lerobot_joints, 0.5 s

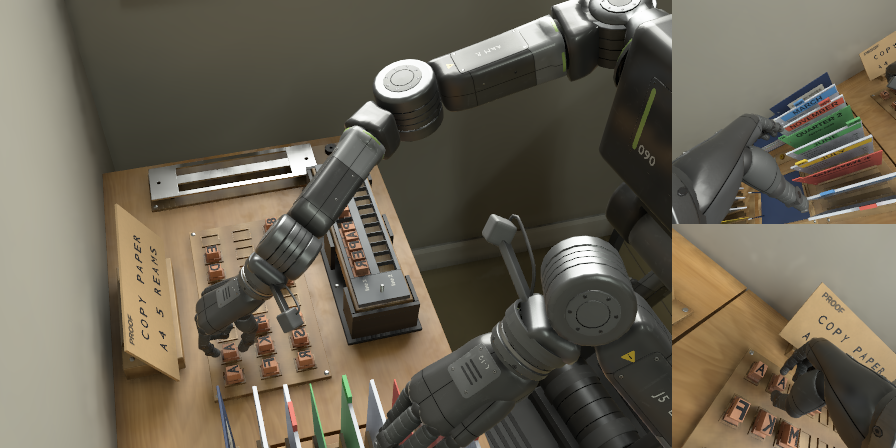R joints 76 14 -86 49 -133 55 -123, 693 -124 27, 0 0 -100, 99 -15 0, 15, tips 15 26 124, 15 68 126, 6 43 74, -10 40 66, -22 39 60. L joints 78 37 -40 98 52 -105 37, 551 230 324, -1 0 -100, -100 0 1, 96, tips 15 12 123, 21 -106 124, 4 -106 125, -13 -107 122, -28 -104 102. Torso joints 282. Base. Camera 777 508 1015, -25 -61 -75, -93 37 1
{"right_j1.pos": 76.0, "right_j2.pos": 13.8, "right_j3.pos": -85.8, "right_j4.pos": 49.2, "right_j5.pos": -133.5, "right_j6.pos": 55.3, "right_j7.pos": -123.0, "right_grip.pos": 15, "right_thumb_x.pos": 15.0, "right_thumb_y.pos": 26.1, "right_thumb_z.pos": 124.2, "right_index_x.pos": 15.1, "right_index_y.pos": 68.0, "right_index_z.pos": 125.7, "right_middle_x.pos": 6.3, "right_middle_y.pos": 43.2, "right_middle_z.pos": 73.8, "right_ring_x.pos": -9.7, "right_ring_y.pos": 40.4, "right_ring_z.pos": 65.7, "right_little_x.pos": -21.5, "right_little_y.pos": 39.3, "right_little_z.pos": 59.7, "left_j1.pos": 78.3, "left_j2.pos": 37.3, "left_j3.pos": -39.9, "left_j4.pos": 97.5, "left_j5.pos": 52.2, "left_j6.pos": -104.7, "left_j7.pos": 37.3, "left_grip.pos": 100, "left_thumb_x.pos": 15.1, "left_thumb_y.pos": 12.0, "left_thumb_z.pos": 123.1, "left_index_x.pos": 21.1, "left_index_y.pos": -105.7, "left_index_z.pos": 124.2, "left_middle_x.pos": 4.0, "left_middle_y.pos": -106.2, "left_middle_z.pos": 125.3, "left_ring_x.pos": -12.5, "left_ring_y.pos": -106.9, "left_ring_z.pos": 121.5, "left_little_x.pos": -28.1, "left_little_y.pos": -104.4, "left_little_z.pos": 102.2, "t1.pos": 281.9, "forward.pos": 0.0, "left.pos": 0.0, "turn_left.pos": 0.0}

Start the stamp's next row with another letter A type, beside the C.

{"right_j1.pos": 76.0, "right_j2.pos": 13.9, "right_j3.pos": -85.8, "right_j4.pos": 49.2, "right_j5.pos": -133.5, "right_j6.pos": 55.3, "right_j7.pos": -123.0, "right_grip.pos": 0, "right_thumb_x.pos": 15.1, "right_thumb_y.pos": 31.9, "right_thumb_z.pos": 124.3, "right_index_x.pos": 16.1, "right_index_y.pos": 59.2, "right_index_z.pos": 124.9, "right_middle_x.pos": 6.2, "right_middle_y.pos": 43.3, "right_middle_z.pos": 73.5, "right_ring_x.pos": -9.7, "right_ring_y.pos": 40.5, "right_ring_z.pos": 65.4, "right_little_x.pos": -21.0, "right_little_y.pos": 39.3, "right_little_z.pos": 59.5, "left_j1.pos": 78.3, "left_j2.pos": 37.3, "left_j3.pos": -39.9, "left_j4.pos": 97.5, "left_j5.pos": 52.2, "left_j6.pos": -104.7, "left_j7.pos": 37.3, "left_grip.pos": 100, "left_thumb_x.pos": 15.1, "left_thumb_y.pos": 12.0, "left_thumb_z.pos": 123.1, "left_index_x.pos": 21.1, "left_index_y.pos": -105.7, "left_index_z.pos": 124.2, "left_middle_x.pos": 4.0, "left_middle_y.pos": -106.2, "left_middle_z.pos": 125.3, "left_ring_x.pos": -12.5, "left_ring_y.pos": -106.9, "left_ring_z.pos": 121.5, "left_little_x.pos": -28.1, "left_little_y.pos": -104.4, "left_little_z.pos": 102.2, "t1.pos": 281.9, "forward.pos": 0.0, "left.pos": 0.0, "turn_left.pos": 0.0}
